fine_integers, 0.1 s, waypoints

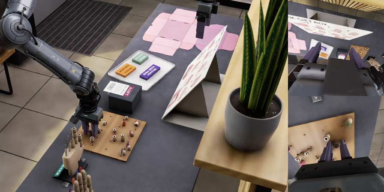R 252 -417 30, 0 1 -100, -100 0 0, 27. L 575 -54 377, 0 0 -100, 0 -100 0, 94. Base. Camera 821 -1441 1163, -25 73 -63, 94 35 3
25156,-41716,3005,-22202,22162,63,2691,57515,-5397,37653,31415,3,4,9400,0,0,0

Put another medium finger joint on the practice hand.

25158,-41691,2979,-22263,22212,-135,0,57515,-5401,37656,31415,2,4,9400,-10,-63,-1
